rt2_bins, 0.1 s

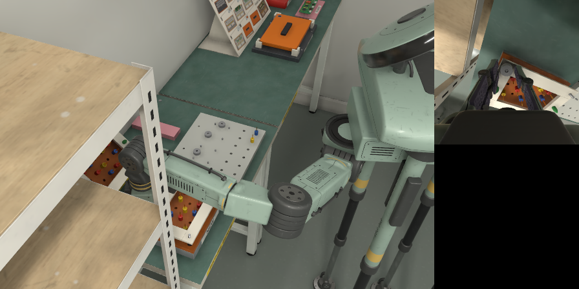R 747 176 81, 0 0 -100, 10 -100 0, 32. Base. Camera 501 899 1094, 6 -71 -71, -100 -8 0

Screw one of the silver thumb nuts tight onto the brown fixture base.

0 129 128 128 128 128 168 187 128 128 128
